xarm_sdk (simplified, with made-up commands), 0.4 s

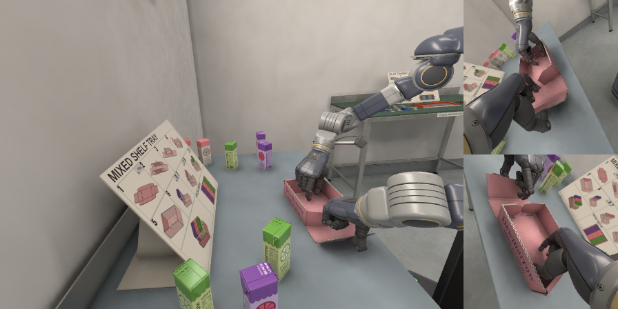R 530 -18 898, 0 0 -100, 77 64 0, 17, tips 15 24 124, 15 70 125, 7 43 74, -10 40 66, -21 39 60. L 527 173 905, 3 -14 -99, -20 97 -14, 28, tips 16 -17 107, 16 -77 107, 6 -43 75, -10 -40 66, -22 -39 59. Base. Camera 774 584 1293, 1 -93 -37, -100 2 -7
right.set_servo_cartesian([530.0, -17.7, 897.6, 179.9, 0.0, 129.9])
right.set_gripper_position(154)
right.move_thumb(15.2, 24.3, 124.4)
right.move_index(15.2, 70.2, 125.2)
right.move_middle(6.6, 43.3, 73.7)
right.move_ring(-9.7, 40.0, 66.1)
right.move_little(-21.3, 38.8, 59.7)
left.set_servo_cartesian([526.9, 173.2, 905.5, -171.8, 0.0, -168.2])
left.set_gripper_position(251)
left.move_thumb(16.3, -16.8, 106.9)
left.move_index(16.1, -76.9, 107.2)
left.move_middle(5.9, -43.3, 74.7)
left.move_ring(-9.9, -40.3, 65.6)
left.move_little(-21.5, -38.7, 59.3)
base.move(0.0, 0.0, 0.0)

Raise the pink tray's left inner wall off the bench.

right.set_servo_cartesian([527.9, -18.9, 882.2, 180.3, 0.0, 129.9])
right.set_gripper_position(163)
right.move_thumb(16.1, 22.8, 125.3)
right.move_index(15.2, 68.1, 126.2)
right.move_middle(6.5, 43.3, 73.8)
right.move_ring(-9.7, 39.9, 66.1)
right.move_little(-21.0, 38.8, 59.8)
left.set_servo_cartesian([528.2, 173.1, 904.7, -171.8, -0.1, -168.2])
left.set_gripper_position(195)
left.move_thumb(16.3, -18.4, 106.3)
left.move_index(17.6, -67.8, 107.3)
left.move_middle(6.0, -43.3, 74.8)
left.move_ring(-10.0, -40.3, 65.4)
left.move_little(-21.3, -38.7, 59.3)
